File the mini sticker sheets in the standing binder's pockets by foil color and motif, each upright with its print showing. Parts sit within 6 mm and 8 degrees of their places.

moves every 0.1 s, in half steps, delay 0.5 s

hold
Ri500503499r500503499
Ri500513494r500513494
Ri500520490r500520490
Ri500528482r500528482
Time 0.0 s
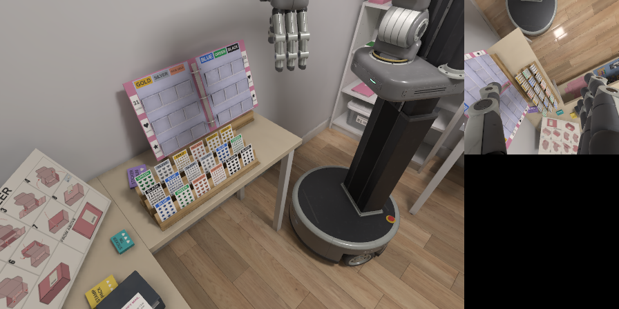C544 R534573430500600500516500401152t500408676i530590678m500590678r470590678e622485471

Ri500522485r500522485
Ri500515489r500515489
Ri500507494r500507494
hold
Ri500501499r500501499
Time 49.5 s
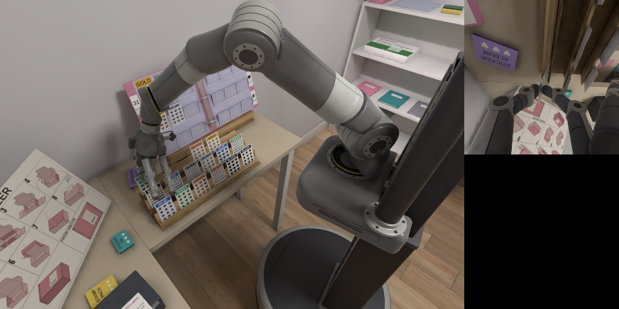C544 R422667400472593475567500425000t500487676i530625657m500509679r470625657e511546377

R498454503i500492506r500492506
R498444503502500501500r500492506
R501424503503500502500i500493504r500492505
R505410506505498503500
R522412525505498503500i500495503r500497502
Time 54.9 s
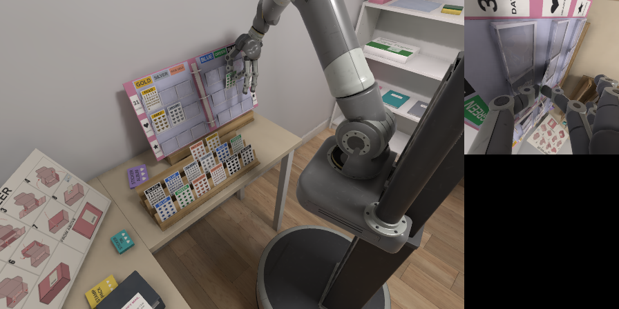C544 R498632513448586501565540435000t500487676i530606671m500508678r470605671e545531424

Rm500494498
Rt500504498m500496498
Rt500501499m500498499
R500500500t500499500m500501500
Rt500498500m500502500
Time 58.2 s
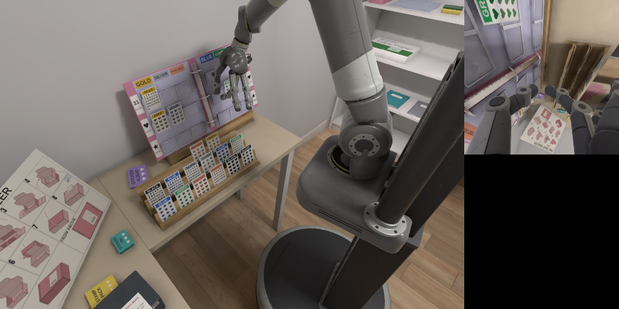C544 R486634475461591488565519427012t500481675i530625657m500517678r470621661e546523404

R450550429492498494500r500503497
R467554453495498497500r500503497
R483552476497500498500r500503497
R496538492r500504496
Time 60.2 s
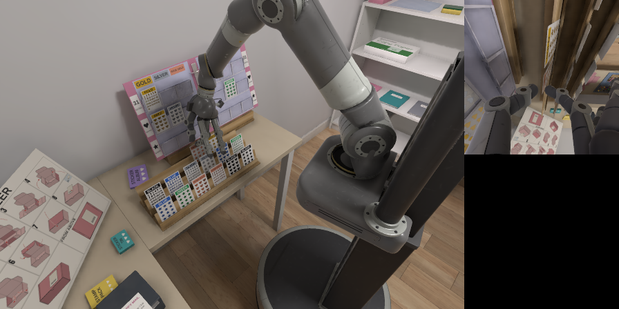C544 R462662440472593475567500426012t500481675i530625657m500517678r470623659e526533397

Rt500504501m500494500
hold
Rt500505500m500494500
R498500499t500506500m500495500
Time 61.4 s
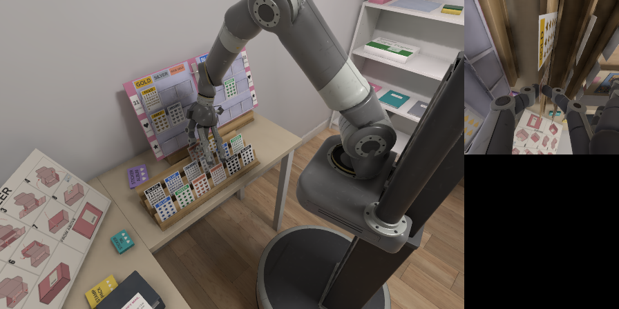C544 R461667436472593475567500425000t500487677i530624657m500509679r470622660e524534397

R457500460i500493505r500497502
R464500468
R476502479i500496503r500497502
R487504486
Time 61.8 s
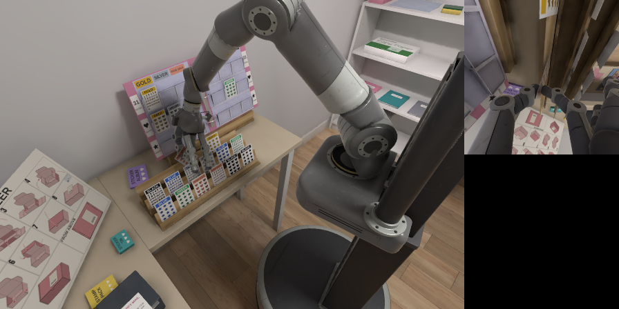C544 R450667426472593475567500425000t500487677i530615665m500508678r470617664e521536391

hold
Rt500504498m500495498
Rt500501499i500500499m500498499r500501499
Rt500499500i500501499m500501500r500502499
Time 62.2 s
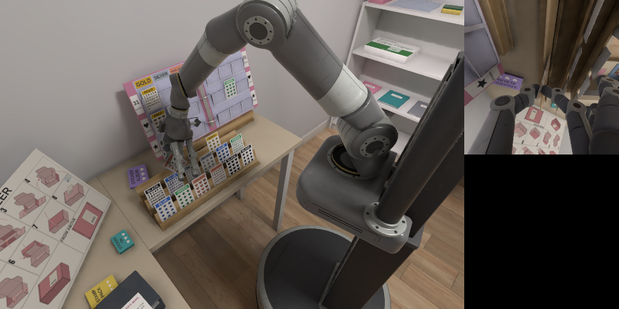C544 R441667418472593475567500425000t500488677i530607670m500508678r470612667e518539387

Rt500498500m500502500
Rt500497500m500503500
Rt500496500m500504500
Rt500494500i500509494m500507500r500506495
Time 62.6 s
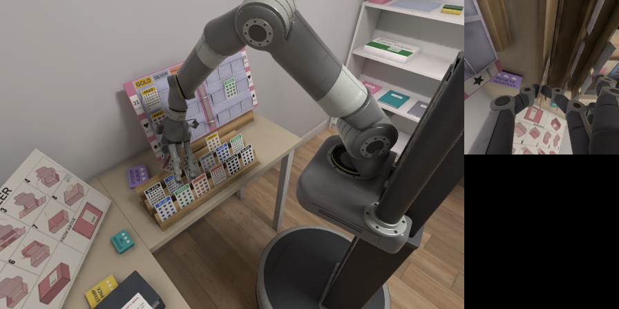C544 R440667417472593475567500425000t500487677i530606671m500508678r470609669e517539386

Rt500496499i500513491r500507494
Rt500498499i500514490m500504500r500508493
Ri500510492r500509493
Rr500507494
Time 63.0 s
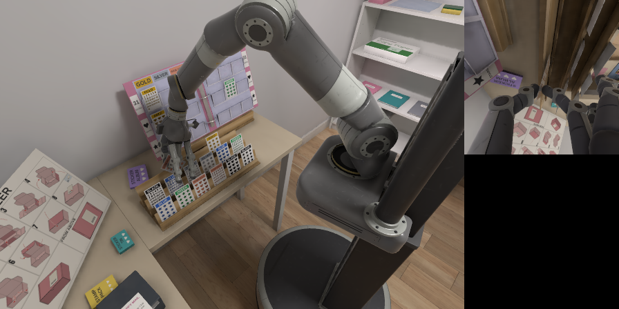C544 R440667417472593475567500425002t500485677i530607670m500511678r470611668e517539386

Ri500502498
R499496502i500504496r500501499
R495482504
R492464509r500503497
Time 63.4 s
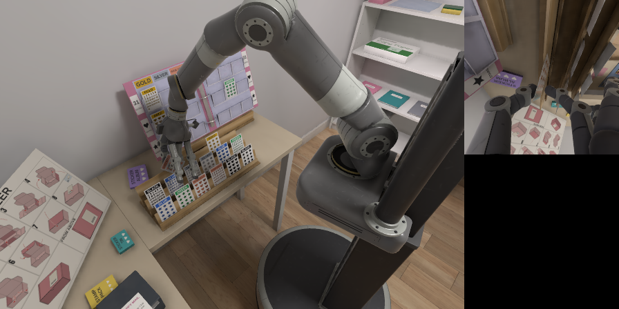C544 R440667417472593475567500425013t500481676i530620661m500517678r470618662e517539386

R495452514i500503497r500504496
R501452523
R524466539r500503497
R553482556
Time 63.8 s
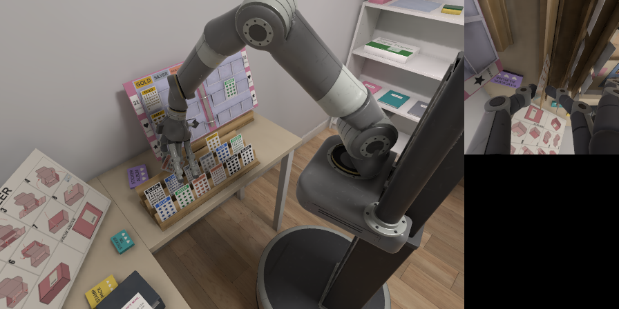C544 R440666417472593475567500425013t500481676i530621660m500517678r470621661e518539386

R573490567i500503497
R579496569r500503497
R578496571
R578496571i500503497r500503497
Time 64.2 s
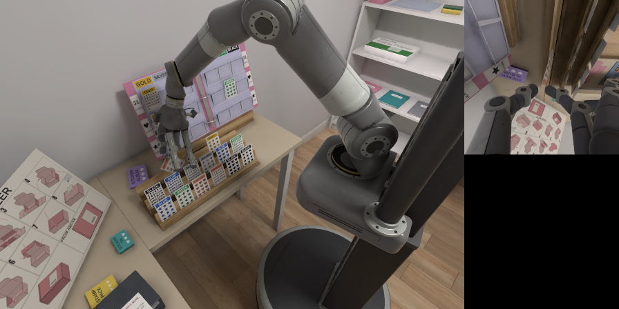C544 R439657421472593475567500426013t500481676i530620661m500517678r470621661e521536386

R579496572i500503497r500506495
R577500568i500503497
R557510554i500503497r500508493
R539522535r500503497
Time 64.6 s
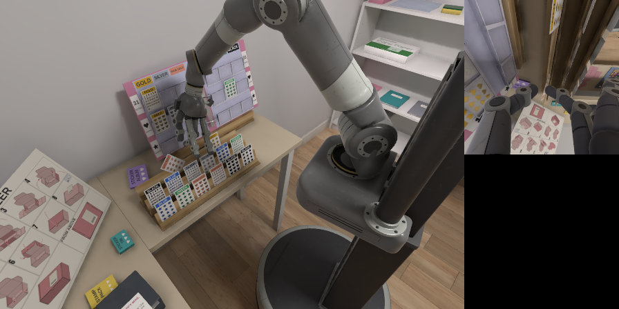C544 R455655435471592475567501425013t500481676i530619662m500517678r470619662e527532392

R519524515i500505496
R505516506
R500508500
Ri500505496
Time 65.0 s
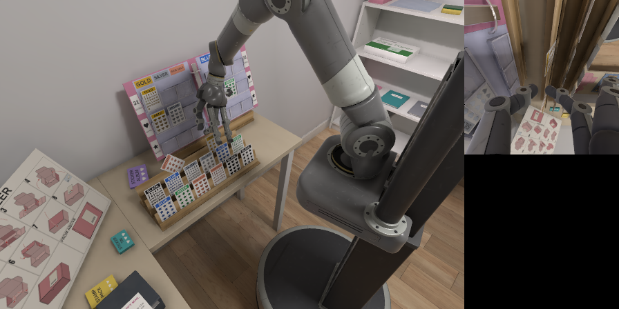C544 R472655450471592475567501425013t500481676i530617664m500517678r470623659e532530400

Ri500504496
hold
Ri500504496
Ri500503497
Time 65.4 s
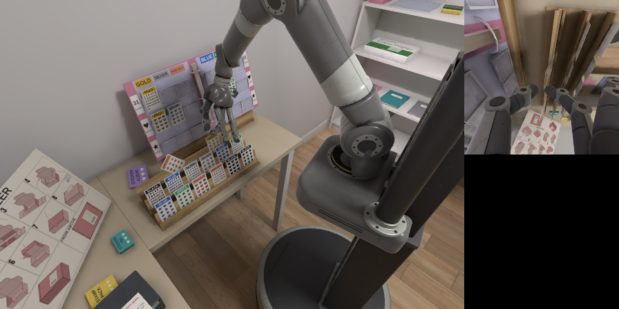C544 R476659454472592475567500425013t500481676i530620662m500517678r470624657e531531404

R500502500
R505516496
R508532491i500503497
R510538490
R510534490i500503497
R507520493i500503497
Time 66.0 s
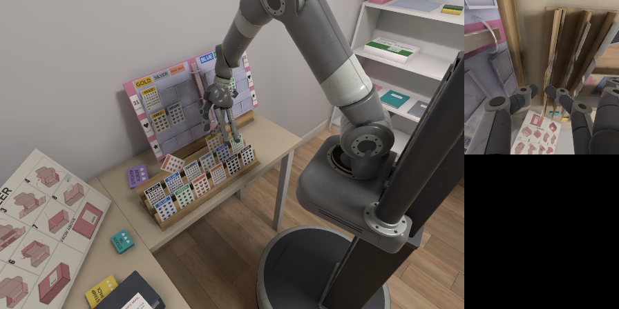C544 R476659453472593475567500425013t500481676i530621661m500517678r470624657e531531404

R504506498i500503497
Ri500507494
Rt500504500m500495500
R500500500t500505500i500507494
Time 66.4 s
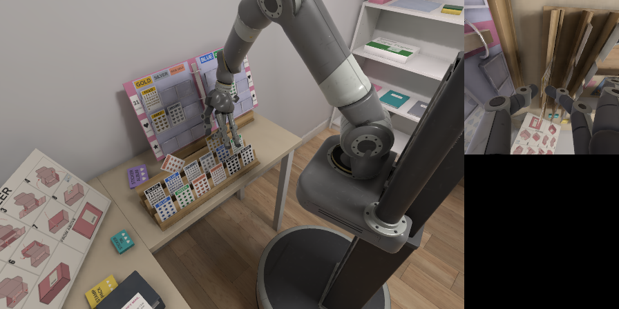C544 R477665452472593475567500425013t500481676i530619662m500517678r470624657e529533405

Rm500494500
Rt500505500m500494500
Rt500505500m500494500
Rt500505500
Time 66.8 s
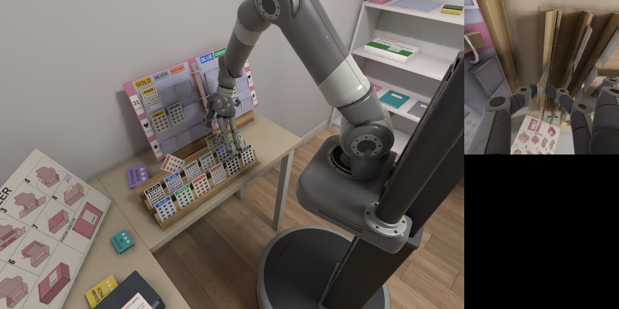C544 R478667451472593475567500425013t500481676i530618663m500517678r470624657e528534405

Rt500501499m500497498
Rt500503498i500497503m500493496r500495505
R500498500i500494505r500493506
R499484502t500505498i500492507m500492497r500493506
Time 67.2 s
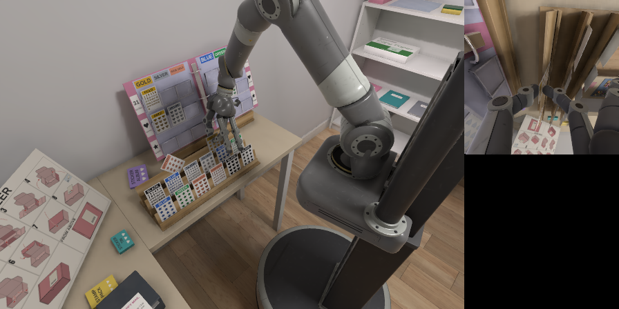C544 R478667451472593475567500425002t500486676i530625657m500511678r470624657e528534405

R498470503i500493506m500493498r500493506
R498460503i500493505r500493505
R497450501502498501500i500496503
R497430501503498502500
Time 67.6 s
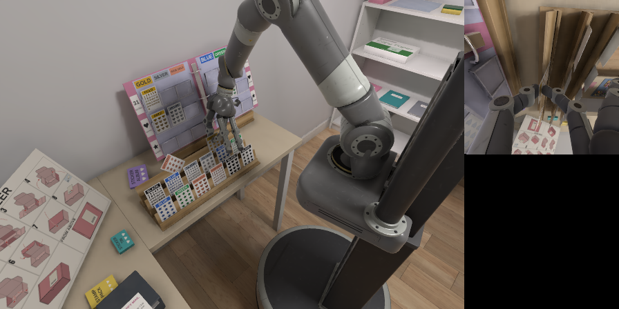C544 R478667451472593475567500425000t500487676i530624658m500509678r470623659e528534405

R495414497503500502500i500497502r500496502
R477416491505500503500r500495503
R451428483507498505500
R427456476505496503500i500497502r500496502
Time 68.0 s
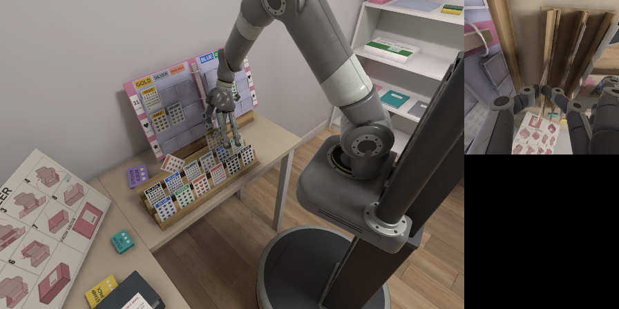C544 R478660452472593475567500426000t500488676i530614666m500508678r470613666e531531404

R410480472505496503500
R403494472504496505500
R404500473504496505500
R410514479
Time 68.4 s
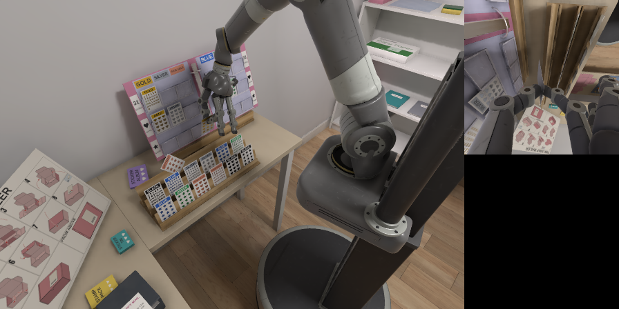C544 R474643450469593479567505426000t500488675i530611668m500508678r470608669e540524398

R416530491502498504500
R439540504
R469542513
R488530514
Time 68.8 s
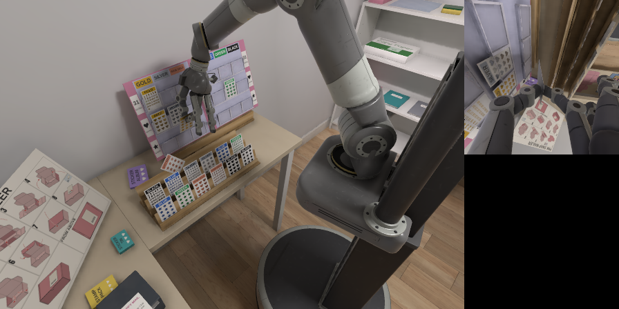C544 R454638445468593481569509428000t500488675i530609669m500508678r470605671e536526394

R494516508
R498506503502500501500
hold
hold
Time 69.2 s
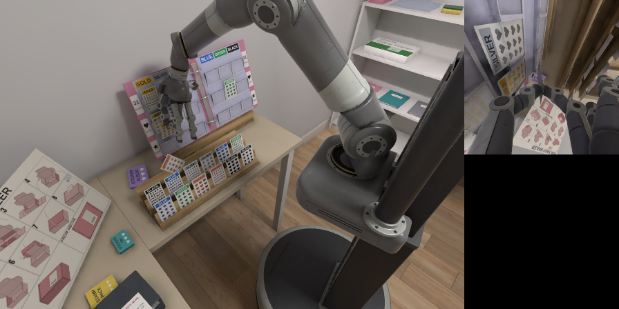C544 R439645444467593481570511430000t500488675i530609669m500508678r470605671e524534394

R500508500497500498500
R499514502495500497500
R498514503
R498510503
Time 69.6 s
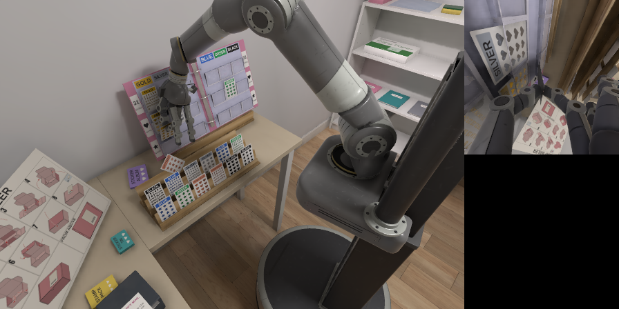C544 R438648445466592482570512430000t500488675i530609669m500508678r470605671e521537396

R498514503
R497516505500500500500
R498518503509500508500
R502516501517500517500
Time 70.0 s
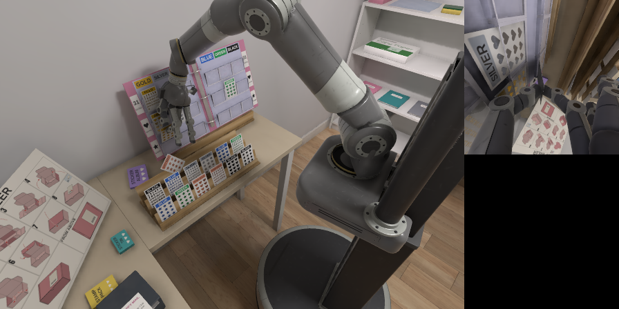C544 R437650445468592480570509429000t500488675i530609669m500508678r470605671e520538396

R501510503521498522500
R497506505523498523500
R495504507522500520500
R497504505519502515500
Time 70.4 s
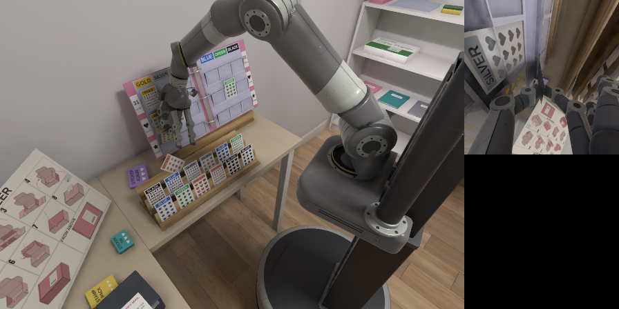C544 R437652445465592482570513430000t500489675i530609669m500508679r470605671e520539396

R501504503512502511500
R502502501507500507500
hold
hold
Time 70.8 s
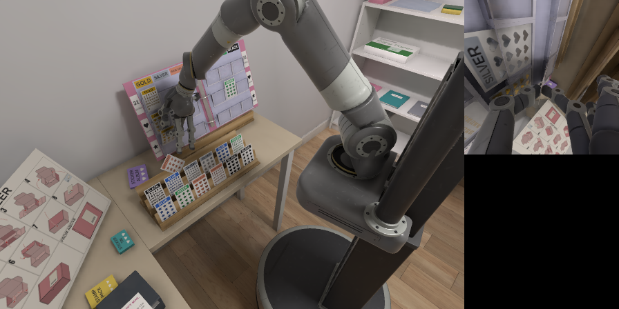C544 R436654446451587497566536434000t500488676i530609669m500508678r470605671e525533394

hold
hold
Rt500504499i500499500m500495498
Rt500501499m500498499
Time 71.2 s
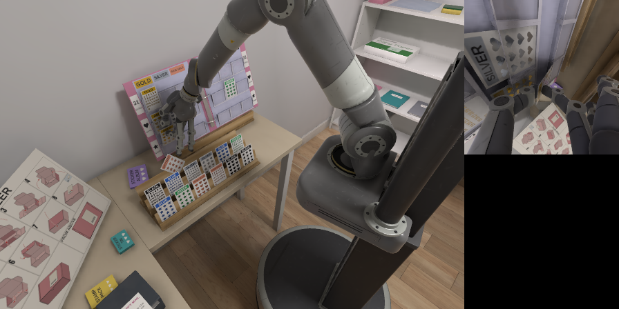C544 R436655447445583505563546437000t500487676i530609669m500509679r470605671e529531395

R500500500t500499500i500501500m500501500
Rt500498500m500502500
Rt500497500m500503500
Rt500496500m500504500
Rt500495500i500505496m500507500r500510494
Rt500497500m500505500r500514491
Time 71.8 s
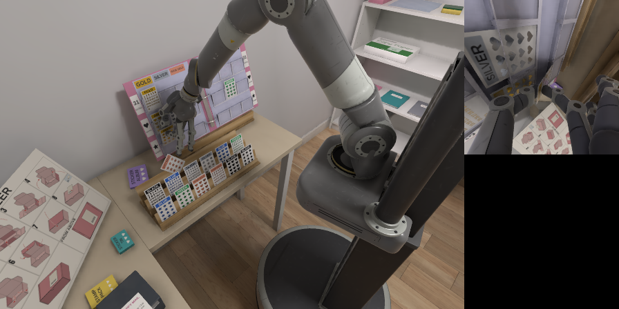C544 R436654447445583505563546437000t500486676i530608670m500509679r470605671e529531395

Ri500513490r500515489
Rt500499500r500511492
R500500500i500512490r500507494
R501500498i500508493r500504497
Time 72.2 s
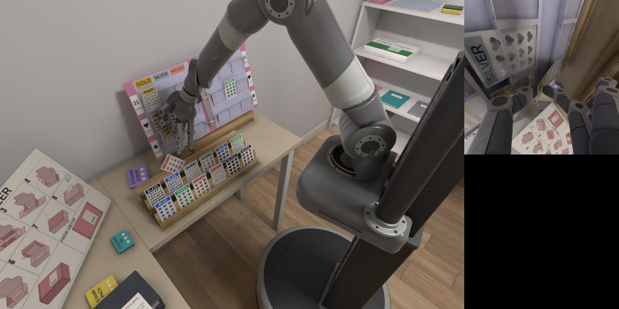C544 R436655447445583505563546437007t500483676i530610669m500513679r470605671e529531395

Ri500505496
R501498498i500504496r500504497
R501496498i500501498r500502498
R501484498i500501499
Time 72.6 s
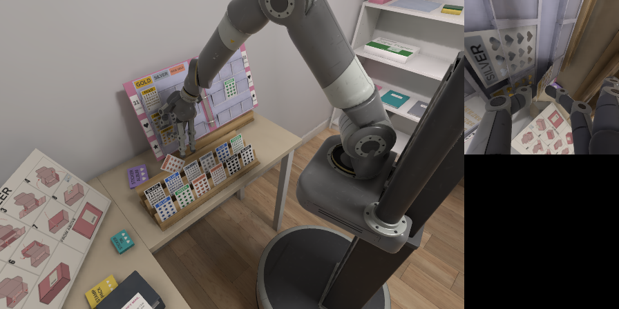C544 R436654447444583505563546437012t500482676i530619662m500517679r470622659e529531395

R502470497r500501499
R516464484495504494500
R529464469488506489500r500503497
R528474449481506485500
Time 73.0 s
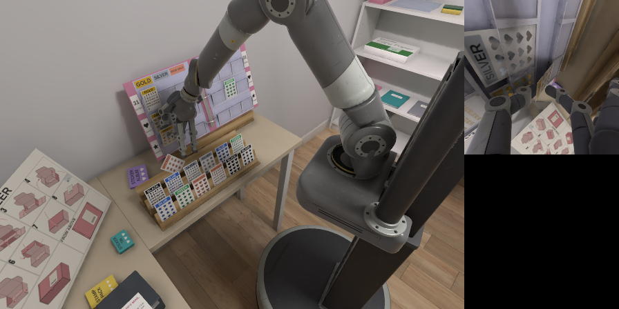C544 R436654447444583505563546437013t500481676i530624657m500517679r470624658e529530395

R522488440478506480500
R504506437474504477500
R486522437474502477500
R477536438475500476500
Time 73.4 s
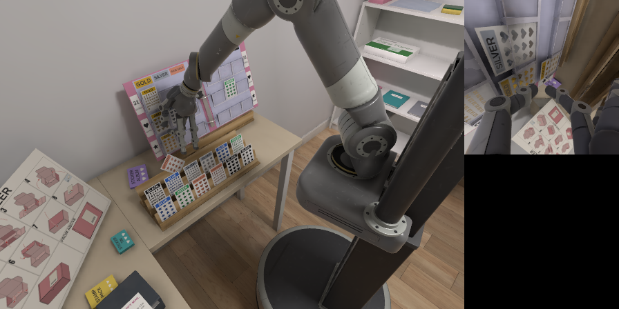C544 R439648444447585503563542435013t500481676i530625656m500517679r470623659e533528392

R478544441477498477500
R484546460483500486500
R492542480490500493500
R497528493
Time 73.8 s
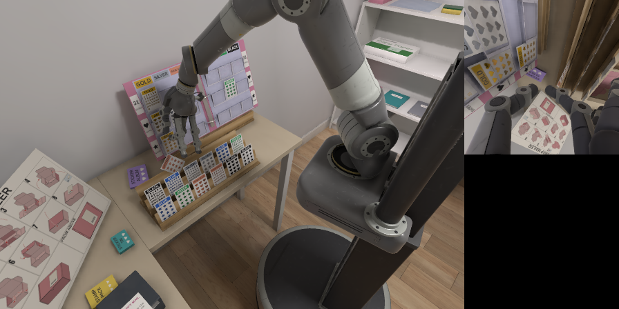C544 R442646431459591490565521427013t500481676i530625657m500517679r470622659e534527386

R499516497
hold
R500502500500500500500
hold
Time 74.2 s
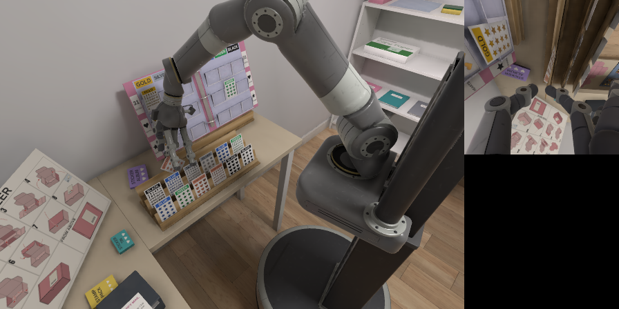C544 R438656420472593477566502425013t500481676i530625657m500517679r470622659e522535385

hold
hold
R492492494503498492500
R484490489506496485500
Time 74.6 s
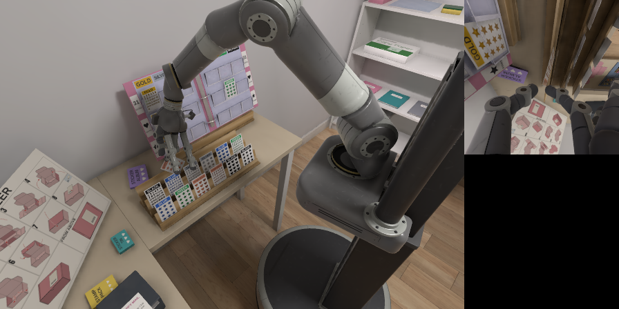C544 R437659419472593476567500426013t500481676i530625657m500517679r470622659e520537386

R483494486510492478500
R490500490513492470500
R491502492514492469500
R490506493516490467500
R491506492516490467500
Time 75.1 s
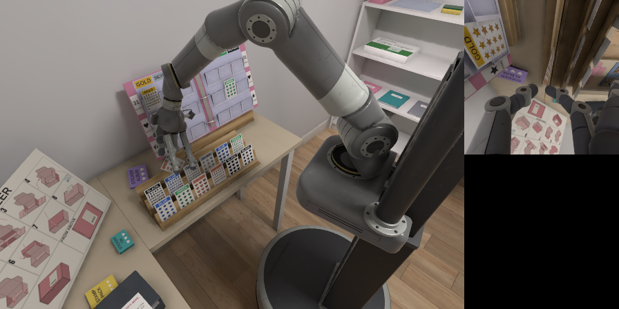C544 R437659419474594476567499426013t500481676i530625657m500517679r470622659e519538385

R491506492516490467500
R491506492516490467500
R491506492514492469500
R493506493511494474500
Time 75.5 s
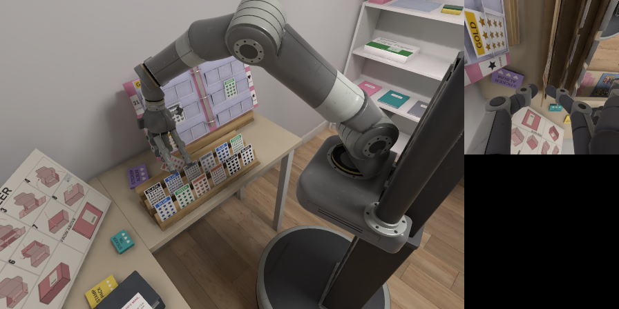C544 R434658417495599483571492430013t500481676i530625657m500517679r470622659e511546379

R496506495509494480500
R497504498505496486500
R498502499502498494500
hold
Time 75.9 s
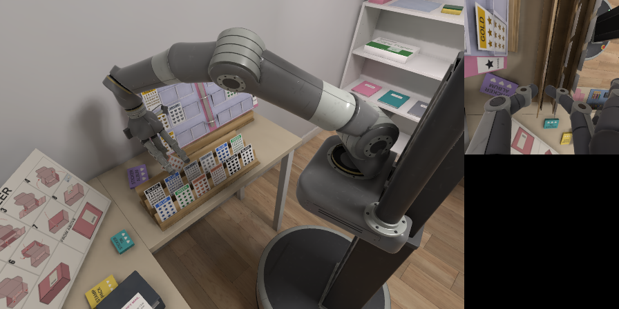C544 R433659415521598496573481434013t500481676i530625657m500517679r470622659e502559376

hold
hold
hold
R512512504499500497500
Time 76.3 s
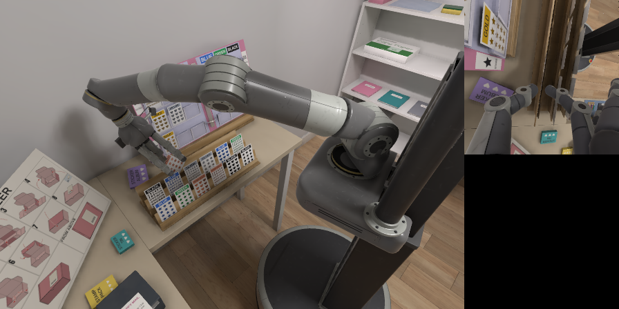C544 R432660414537593503572474435013t500481676i530625657m500517679r470622659e496571376

R523524509499498497500
R526530511
R525526510
R515516506
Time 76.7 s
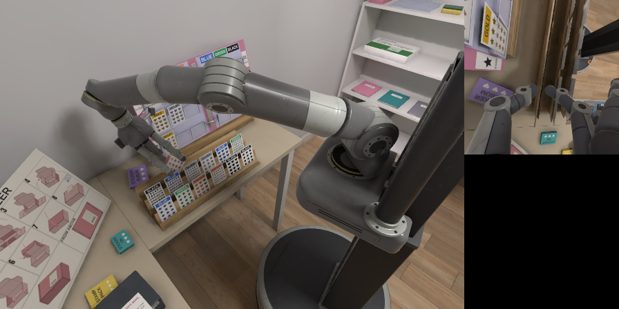C544 R432660414537593504572474435013t500481676i530625657m500517679r470622659e495572376

hold
hold
Rt500505500m500494500r500502498
Rt500506500
